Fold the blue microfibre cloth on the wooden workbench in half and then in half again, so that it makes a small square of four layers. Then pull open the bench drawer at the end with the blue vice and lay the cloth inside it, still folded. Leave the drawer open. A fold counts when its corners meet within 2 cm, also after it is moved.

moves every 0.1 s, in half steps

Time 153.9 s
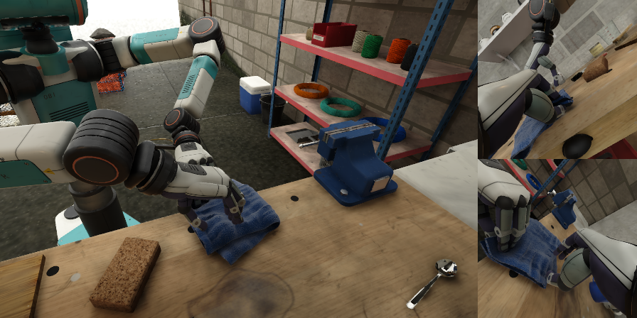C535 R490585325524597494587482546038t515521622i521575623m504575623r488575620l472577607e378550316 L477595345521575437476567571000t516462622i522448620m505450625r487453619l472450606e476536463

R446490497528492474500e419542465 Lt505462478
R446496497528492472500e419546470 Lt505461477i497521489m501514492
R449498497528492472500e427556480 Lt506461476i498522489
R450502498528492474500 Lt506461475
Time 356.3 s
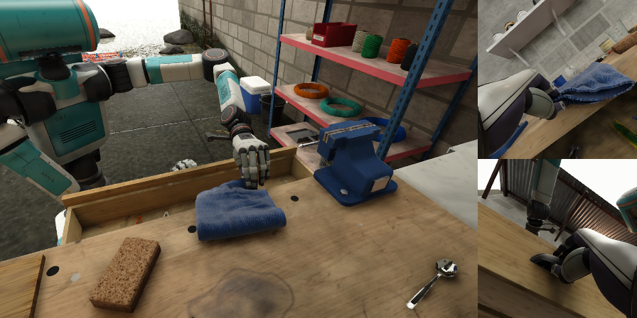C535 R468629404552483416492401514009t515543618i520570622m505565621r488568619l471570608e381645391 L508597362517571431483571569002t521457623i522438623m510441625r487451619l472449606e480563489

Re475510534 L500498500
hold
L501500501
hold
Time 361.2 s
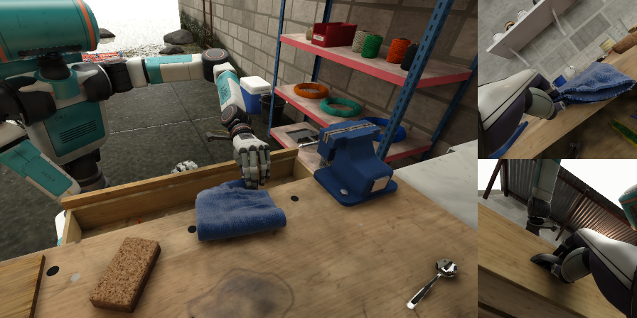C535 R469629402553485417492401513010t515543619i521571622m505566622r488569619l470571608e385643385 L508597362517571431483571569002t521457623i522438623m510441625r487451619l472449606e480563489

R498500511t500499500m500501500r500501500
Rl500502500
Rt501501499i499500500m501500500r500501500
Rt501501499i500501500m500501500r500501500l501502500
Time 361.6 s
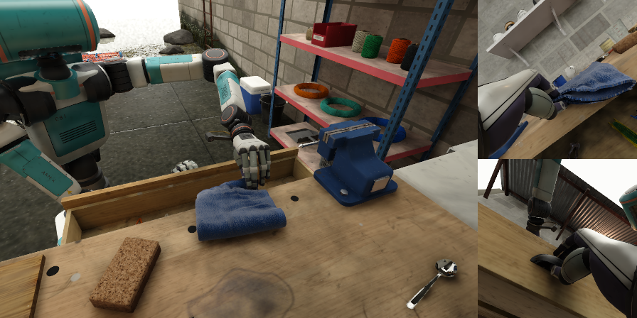C535 R469629403553485417492401512015t514540619i520573623m505568622r487570619l469573608e385643386 L508597362517571431483571569002t521457623i522438623m510441625r487451619l472449606e480563489

Rt501497499i500504500m500505499r500505500l501505499
Rt501483501i501510500m500511500r500509500l501508499
Rt501474502i501513500m500515500r500512500l503514497
Rt500473502i500512500m499512501r500510500l503510497
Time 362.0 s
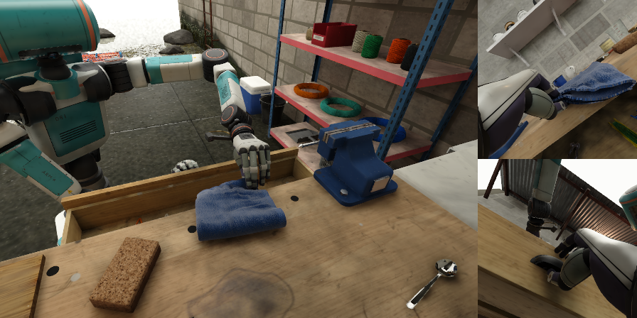C535 R469629404553486417492401512045t515522621i521584623m505580622r487580619l471584606e385643387 L508597362517571431483571569002t521457623i522438623m510441625r487451619l472449606e480563489

Rt500486501i500506500m499506501l502507498
Rt499492501i500501500m499500501r500501500
R495500509i500498500r500499500l499500500
R489500525500498500500t499495501i500497500l500498501
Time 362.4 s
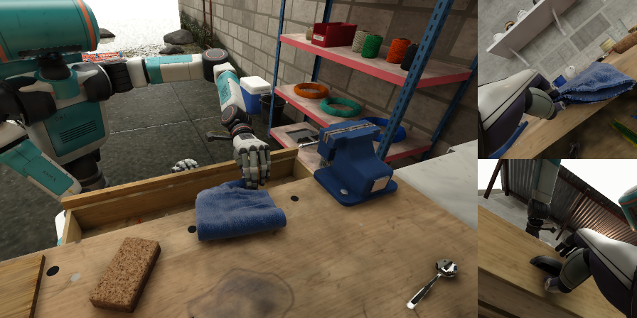C535 R469630405553486417493401512057t515513622i521587623m504583623r487584619l472588605e385643387 L508597362517571431483571569002t521457623i522438623m510441625r487451619l472449606e480563489

R482500541500494500500t500499500i500497500
R478498548501494499500t500501500i500497500l500497501
R481498542500496497500i500497500
R485498532499496499500
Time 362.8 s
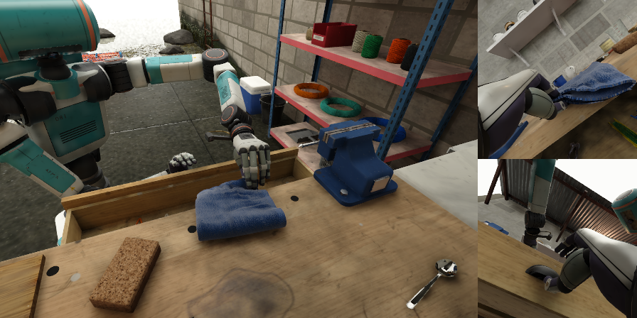C535 R464629415557485419491401512055t515512622i521583623m504582623r487583619l472585606e384644392 L508597362517571431483571569002t521457623i522438623m510441625r487451619l472449606e480563489

R492500515t500501500
hold
hold
R500498500
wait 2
R500498503
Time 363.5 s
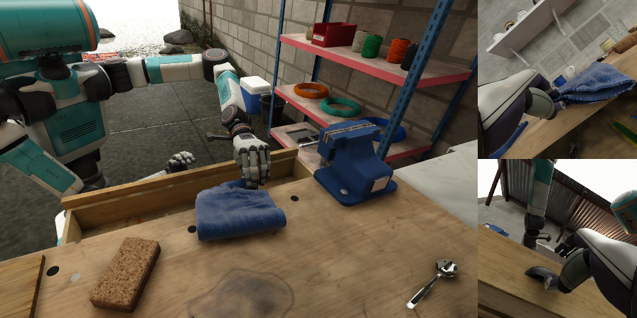C535 R464629416557485419491401512054t515513622i521582623m504582623r487583619l472584606e383644393 L508597362517571431483571569002t521457623i522438623m510441625r487451619l472449606e480563489

R500498506
hold
R499500501
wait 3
R500496500
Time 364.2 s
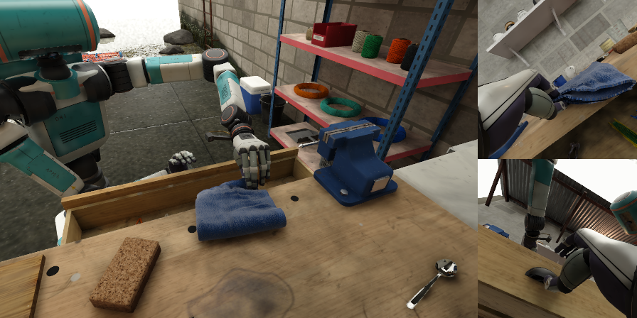C535 R464629417557485419491401512054t515513622i521582623m504582623r487583619l472584606e383644393 L508597362517571431483571569002t521457623i522438623m510441625r487451619l472449606e480563489

R500492500 L500502500
R500488500e500488500 Le499502499
R500486500e499482501 Le497502500
R497484500e499480501 Le497504500
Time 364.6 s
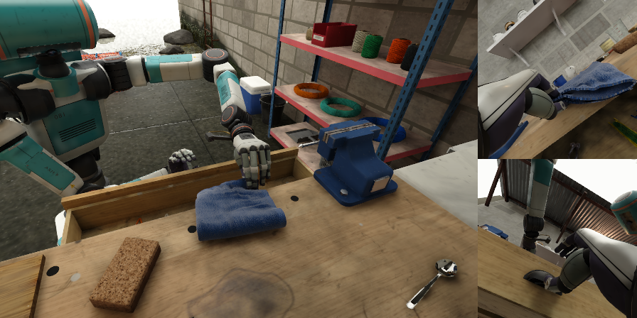C535 R464627417557485419491401512054t515513622i521582623m504582623r487583619l472584606e383642393 L508597362517571431483571569002t521457623i522438623m510441625r487451619l472449606e479563489

R497482500e499478501 Le496506499
R500476500e497474503 Le496504499
R500474500e496472504 Le494506500
R500472500e497470503 L499502499e493508499
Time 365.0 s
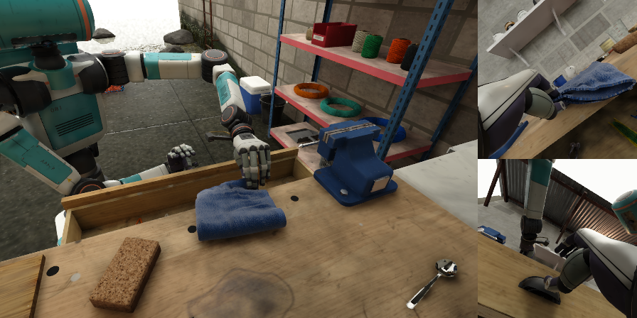C535 R464622417557485419491401512054t515513622i521582623m504582623r487583619l472584606e383636394 L508597362517571431483571569002t521457623i522438623m510441625r487451619l472449606e478564489

R499470501e499466504 Le491508498
R499468501e497462506 Le490510499
R500464500e496460504 Le487512499
R500462500e496458504 Le486516498
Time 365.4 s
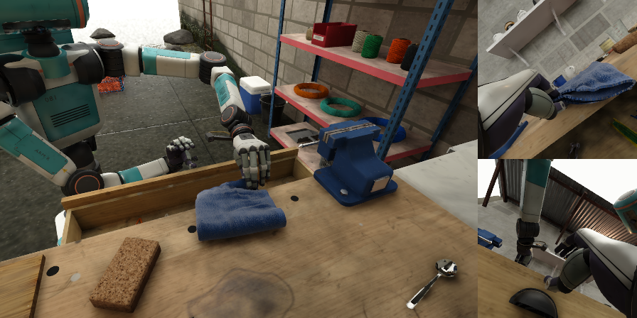C535 R464614417557485419491401512054t515513622i521582623m504582623r487583619l472584606e382628395 L508597362517571431483571569002t521457623i522438623m510441625r487451619l472449606e476566488

R500460500e497456503 Le483518498
R499458499e497456503 Le480520495
R499458499e496456504 Le477520496
R500458500e496456504 Le474522493
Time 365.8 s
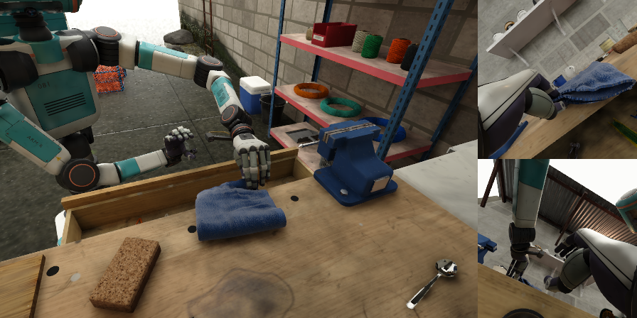C535 R464605417557485419491401512054t515513622i521582623m504582623r487583619l472584606e382618395 L508597362517571431483571569002t521457623i522438623m510441625r487451619l472449606e472570487

R500456500e497456503 Le473520492
R500456500e499456501 Le471518490
R499454499e499458501 Le470514489
R499454501e496458502 Le471510487
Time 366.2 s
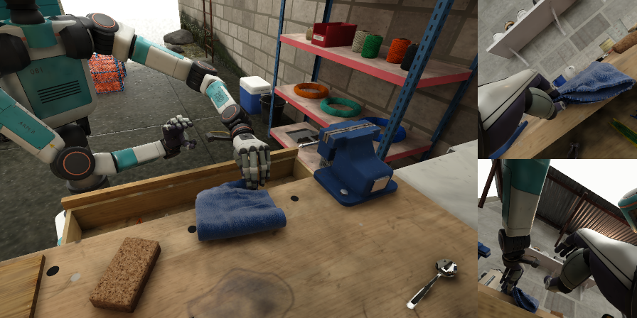C535 R464595417557485419491401512054t515513622i521582623m504582623r487583619l472584606e381608396 L508597362517571431483571569002t521457623i522438623m510441625r487451619l472449606e466573485

R500458500e497458503 Le470506486
R500460500e497456503 Le471504485
R499460499e497456503 Le469500483
R499460499e497456503 Le469496483
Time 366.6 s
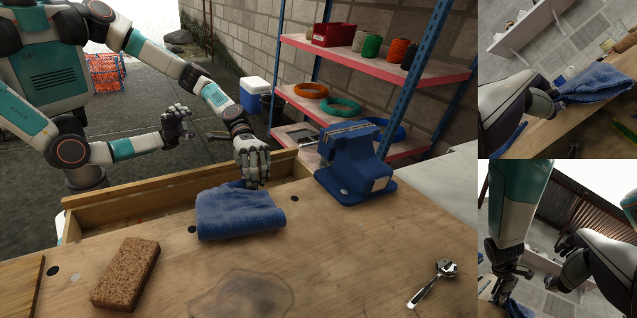C535 R464586417557485419491401512054t515513622i521582623m504582623r487583619l472584606e381599396 L508597362517571431483571569002t521457623i522438623m510441625r487451619l472449606e459574482

R500460500e499456504 Le471494482
R500460500e499458504 L500500500e472492480
R500462500e497458503 Le474488482
R500464500e499458504 Le475486480
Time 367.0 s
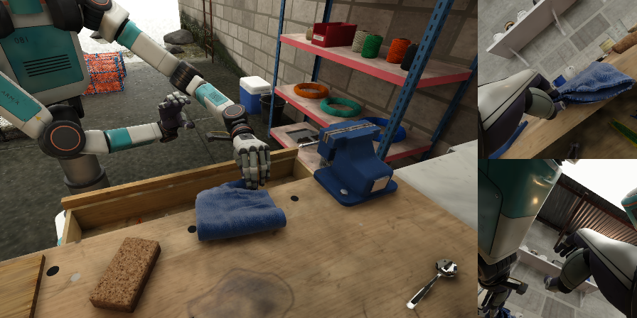C535 R464577417557485419491401512054t515513622i521582623m504582623r487583619l472584606e380589397 L508597362517571431483571568002t521457623i522438623m510441625r487451619l472449606e453572478

R499466501e497458506 Le476484479
R499468501e497460506 L500498500e476480479
R500470500e497462506 Le481480480
R500474500e497470503 Le485482484
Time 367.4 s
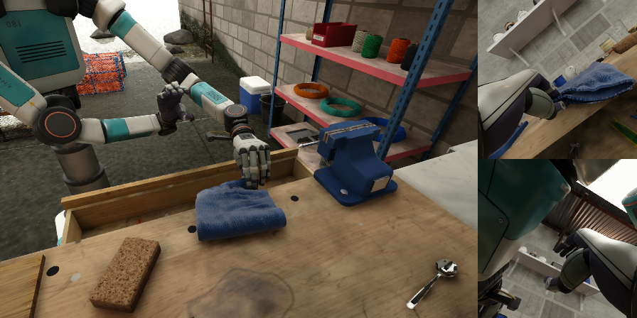C535 R464570417557485419491401512054t515513622i521582623m504582623r487583619l472584606e380580399 L508597362517571431483571569002t521457623i522438623m510441625r487451619l472449606e448568473

R500476500e499476501 Le488486486
R500480500e500480500 Le491486489
R500482500e500482500 Le492488490
R500484500e500486500 L497498500
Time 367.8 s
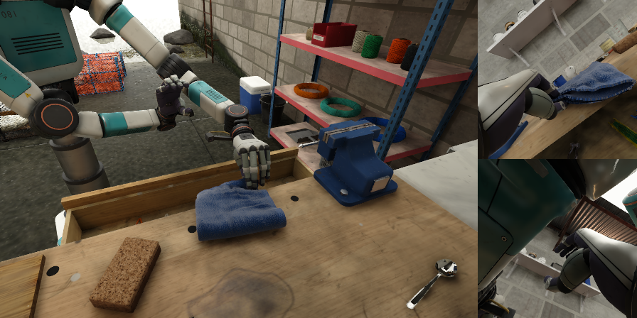C535 R464566417557485419491401512054t515513622i521582623m504582623r487583619l472584606e380575399 L508597362517571431483571568002t521457623i522438623m510441625r487451619l472449606e446565470

R500488500e500490500
Re499494499 L500498500
R499496501
hold
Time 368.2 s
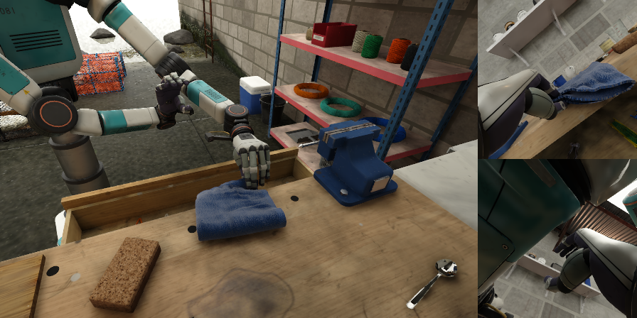C535 R464564417557485419491401512054t515513622i521582623m504582623r487583619l472584606e380574399 L508597362517571431483571569002t521457623i522438623m510441625r487451619l472449606e445564469

hold
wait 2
R487500491504500504500t500502500i500497500m500497500r500497500l500497501
R474502482512500508500t500503500m500498500
R456506468518502513500t501513498i500492500m500496499
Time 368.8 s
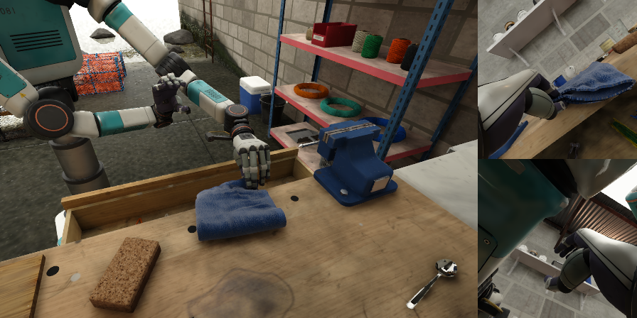C535 R461565415558491419494400508051t515514622i521580623m504580623r487581619l472582606e377576396 L508597362517571431483571569002t521457623i522438623m510441625r487451619l472449606e445564469

R440510459525502517500t500501500i500499500m500499500
R440518454528502520500t500504500i500496500m500497500
R447524455529504521500t500495501i500503500m501500500e431526478
R464522465531504520500e437522505
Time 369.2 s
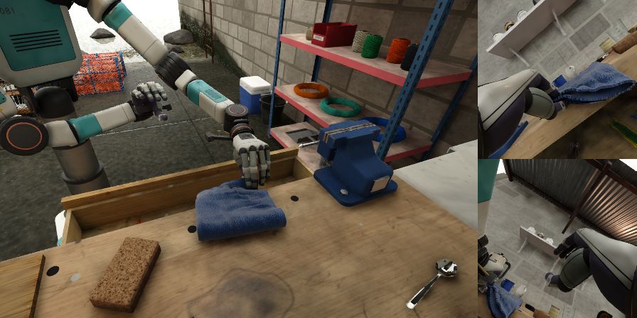C535 R449570405556517419510401486043t515519622i521576623m504578623r487580619l472581607e362583388 L508597362517571431483571569002t521457623i522438623m510441625r487451619l472449606e445564469

R480520474529504518500t500497500m500501500e454516515
R489522479529504518500e472510513
R492522479531504517500
R495524479532506518500
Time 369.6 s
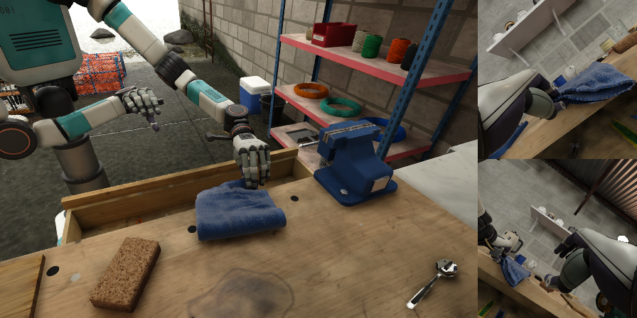C535 R445576400549543424522410463048t515516622i521579623m504579623r487580619l472581607e354586390 L508597362517571431483571569002t521457623i522438623m510441625r487451619l472449606e445564469

R497528479531506520500
R499528477531504520500
R499528477531504520500
R497528479529504518500
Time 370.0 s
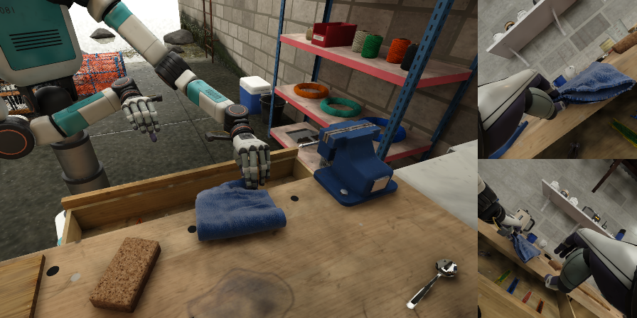C535 R445582396540564434532423444048t515516622i521579623m504579623r487580619l472581607e351586394 L508597362517571431483571569002t521457623i522438623m510441625r487451619l472449606e445564469

R499528480531504517500e499502504
R500528479532504518500e508498494
R502528480531504520500e508498497
R500536479529504518500e503500503
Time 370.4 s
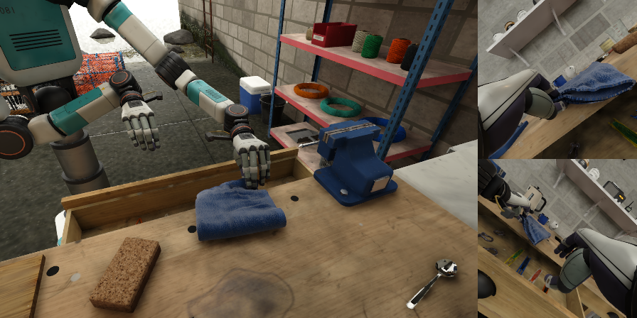C535 R444591391525585454541447425048t515516622i521579623m504579623r487580619l472581607e351586394 L508597362517571431483571569002t521457623i522438623m510441625r487451619l472449606e445564469

R500546479532502518500e501500493
R505552480533500517500e502498489
R505554483529500515500e501498496
R502550489522500512500
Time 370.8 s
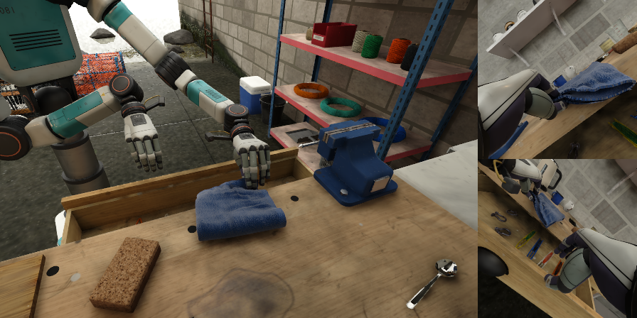C535 R444603388513596476545472415048t515516622i521579623m504579623r487580619l472581607e352586393 L508597362517571431483571569002t521457623i522438623m510441625r487451619l472449606e445564469

R503544494513500506500
R501544496506500503500
R500544497501500501500
R499540499
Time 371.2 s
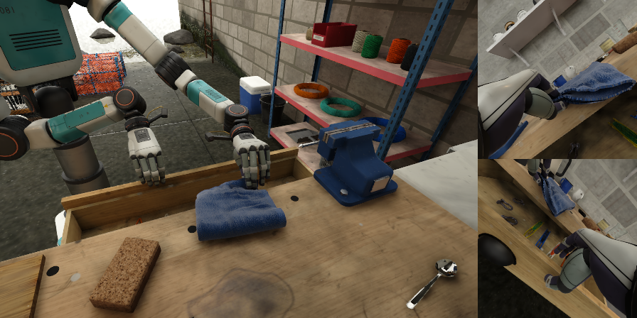C535 R445613387510598482546479414048t515516622i521579623m504579623r487580619l472581607e350587393 L508597362517571431483571569002t521457623i522438623m510441625r487451619l472449606e445564469

R499532501
R500516500
R500504500
hold
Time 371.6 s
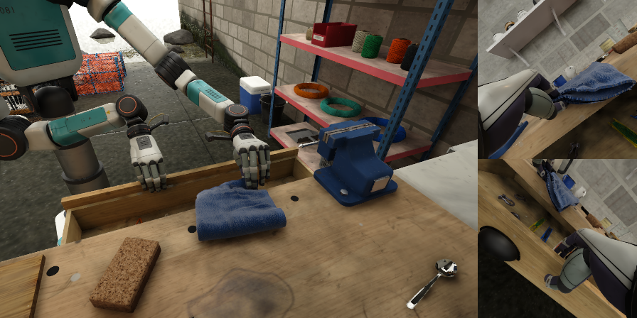C535 R445618387510598482546479414048t515516622i521579623m504579623r487580619l472581607e349587393 L508597362517571431483571569002t521457623i522438623m510441625r487451619l472449606e445564469

hold
R500500500t500502500i500498500m500498500r500498500l501498500
R500502500t500505500i500495500m500495500r500495500l501495501
R500504500l500496501
R500506500i500495500m500495500r500495500l500498500
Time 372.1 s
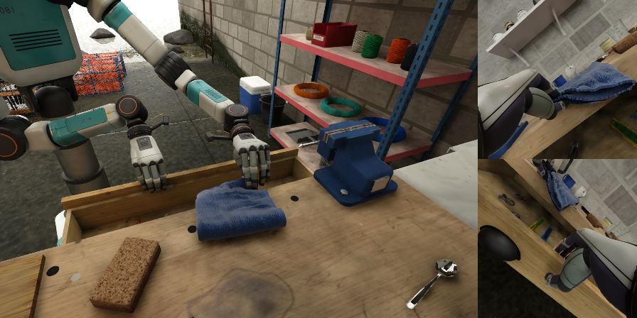C535 R445618387510598482546479414042t515519622i521576623m504576623r487577619l473578607e349587393 L508597362517571431483571569002t521457623i522438623m510441625r487451619l472449606e445564469

Rt500503500i500495500m500495500r500495500l500497500
R499502501t500503500m500495500r500495500l500495500
R499502501t500504500i500495500m500495500r500496500
Rt500504500i500497500m500495500r500496500l500495500
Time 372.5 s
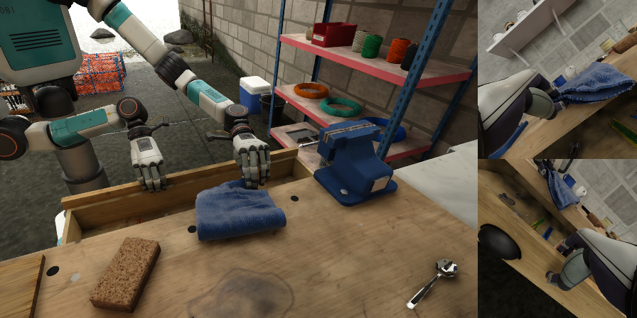C535 R445619387510598482546479414033t515523622i521571623m504570623r487571619l472573607e349587394 L508597362517571431483571569002t521457623i522438623m510441625r487451619l472449606e445564469

Rt500504500i500501500m501500500r500496500l500493500
Rt500504500i500501500m500501500r500496500l500493500
Rt500504500r500496500l500494500
Rt500504500r500496500l500495500
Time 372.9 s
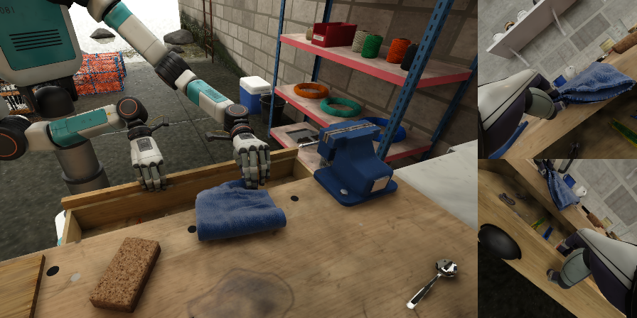C535 R445619387510598482546479414029t516527622i521572623m504571623r488566619l472565607e349587394 L508597362517571431483571569002t521457623i522438623m510441625r487451619l472449606e445564469

Rt499504500r500496500
Rt499504500r500496500l500497500
R497500506t500504500r500496500l500498500
R494500513t500504500r500496500l500503500
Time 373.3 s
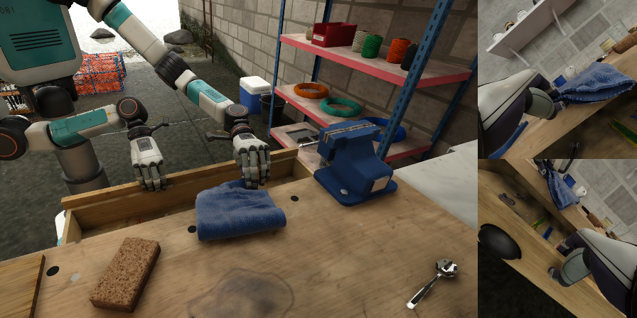C535 R445619387510598481546479414024t515532622i521572623m504571623r487562619l472563608e349587394 L508597362517571431483571569002t521457623i522438623m510441625r487451619l472449606e445564469

R490500523t500504500r501500500
R486502533t500504500r500499499l501501500e495502509
R484502539t500504500l501500500e500500500
R484502542l501499500e503500494
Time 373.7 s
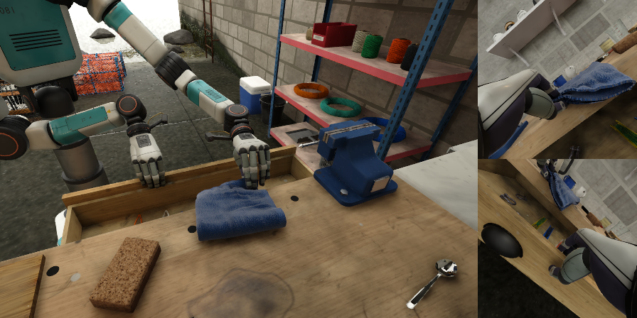C535 R442619392510598481546479414021t515536622i521573623m504572623r487567620l472568608e348587394 L508597362517571431483571569002t521457623i522438623m510441625r487451619l472449606e445564469

R485502538t500503500r500496499e501500501
R486502533t500503500r501497499
R489502527t500503500
R490502523t500505497i500494499m500497499r501498499
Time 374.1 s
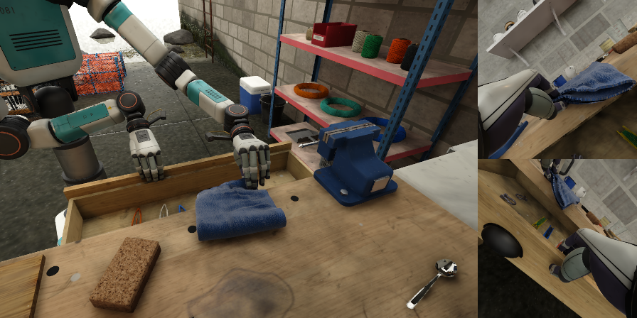C535 R440619398510598481546479414019t515539622i521573623m504572623r487567620l472568608e348587395 L508597362517571431483571569002t521457623i522438623m510441625r487451619l472449606e445564469

R493502520t502519490i500485497m500492497r500496499e500500503
R492502517t505531481i499477495m501488496r500493498l501497500e504500496
R494500516t505533479i499477494m501487496r501491497e503500500
R495500514t505532480r501493498l501496500
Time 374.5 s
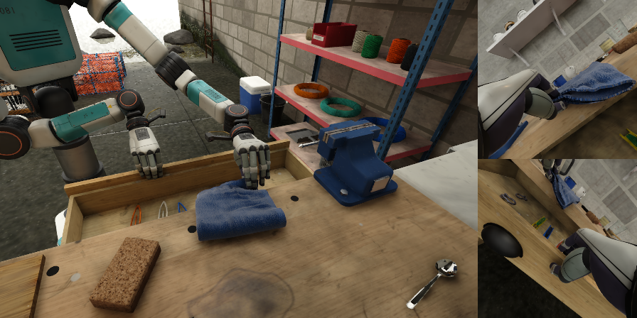C535 R439619401510598481546479414014t516541621i521570623m504571623r487566620l472568608e348587395 L508597362517571431483571569002t521457623i522438623m510441625r487451619l472449606e445564469

Rr501493498
Rr501492498
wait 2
R500500500500500500500
Rr500494498
hold
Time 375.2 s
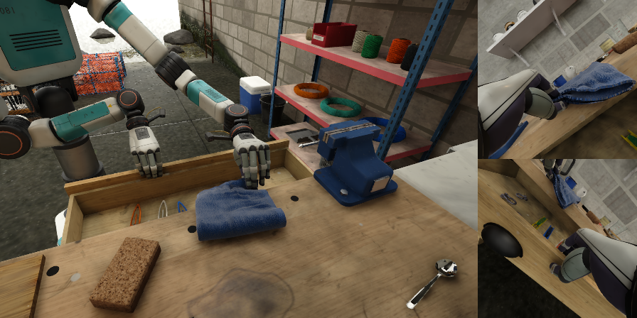C535 R439619402509598482547479414014t516541621i521570623m504570623r488566620l472567608e348587395 L508597362517571431483571569002t521457623i522438623m510441625r487451619l472449606e445564469

hold
R500500500500500500500
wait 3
Rt503524488i500485497m500492498r500495499l500499500
Rt501507497i500496499m500498499r500499500
Rt500499500i500501500m500501500r500501500l500501500
hold
Ri500501500m500502500r500501500l500501500
Rt500500499i500501500m500502500r500501500l500502500
Rt500497500i500504500m500505500r500503500l500504500
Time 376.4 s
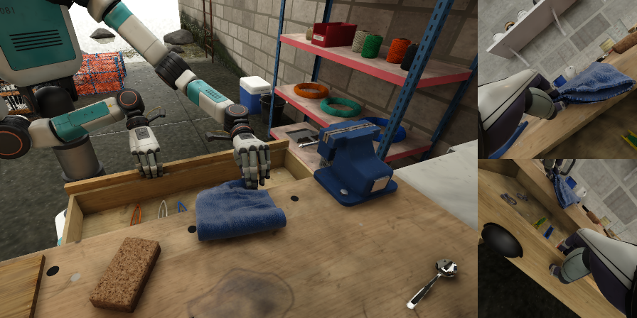C535 R439619402509598482547479414019t516538621i521572623m504572622r487568620l472569608e348587395 L508597362517571431483571569002t521457623i522438623m510441625r487451619l472449606e445564469

Rt500489500i500508500m500509500r500506500l501506500
Rt500480500i500513500m500514500r500509499l501509499
Rt500480500i500516499m500512500r501510499l500510498
Rt499483501i500512500m500510501r501511500l500509498
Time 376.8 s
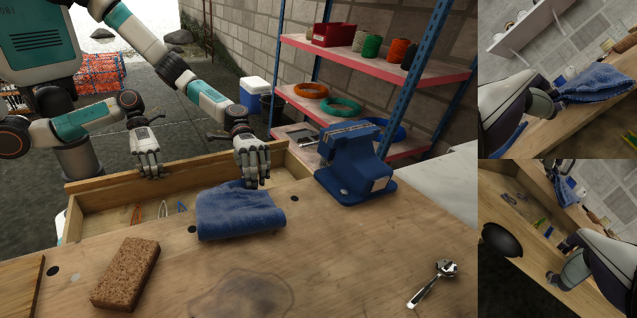C535 R439619402509598482547479414051t516519621i521587623m504585622r487578619l472580607e348587395 L508597362517571431483571569002t521457623i522438623m510441625r487451619l472449606e445564469

Rt499486500i500509499m500509500r500511500l500510497
Rt500488501i500508499m500510501r500511500l500509497
Rt500488500i500509498m500511500r500511500l500510497
Rt500488500i500510497m500511500r500512500l500510496
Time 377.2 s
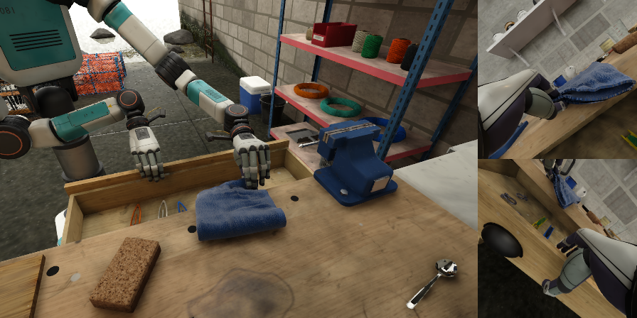C535 R439619402509598482547479414078t515504622i521597621m504597623r488591620l472591603e348587395 L508597362517571431483571569002t521457623i522438623m510441625r487451619l472449606e445564469

Rt500488500m500509500r500512500l500509496
Rt500488500r500512500l500508496
Rt500491500r500506500l499506497
hold
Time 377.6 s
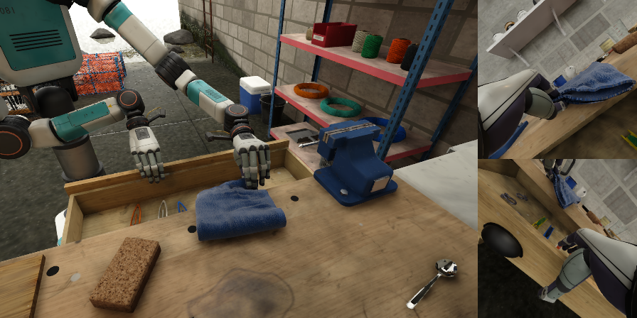C535 R439619402509598482547479414093t515492622i521603619m504605623r487604620l472600599e348587395 L508597362517571431483571569002t521457623i522438623m510441625r487451619l472449606e445564469

Rr500502500l500502499
hold
R499500501
hold
